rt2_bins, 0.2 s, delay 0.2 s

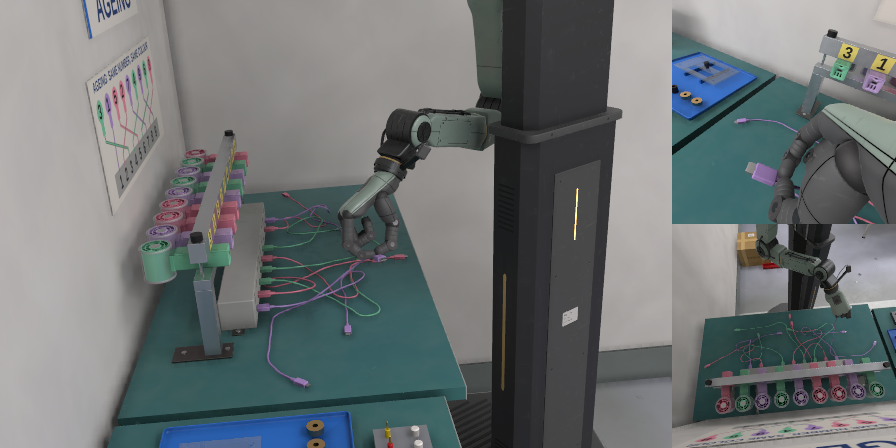R -59 401 132, -40 8 -91, 32 95 -6, 0, tips 23 46 128, 26 64 131, 8 54 76, -14 51 68. Base. Camera -1086 1090 713, 80 -47 -38, -53 -84 -7

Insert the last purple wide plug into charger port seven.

0 159 110 139 129 130 81 255 128 128 128 128 128 128 128 128 128 128 128 128 128 128 128
